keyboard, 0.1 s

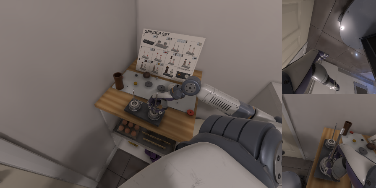R 67 495 339, -26 90 -34, -79 0 61, 1, tips 18 34 106, 19 57 108, 6 43 68, -9 41 60, -21 40 55. L -213 829 -156, 57 21 -80, 48 -87 12, 96, tips 15 12 123, 21 -106 124, 4 -106 125, -13 -107 122, -28 -104 102. Base. Head -37 47. Camera 1412, 0 73 68, 100 0 0

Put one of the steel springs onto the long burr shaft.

R> f1 x1
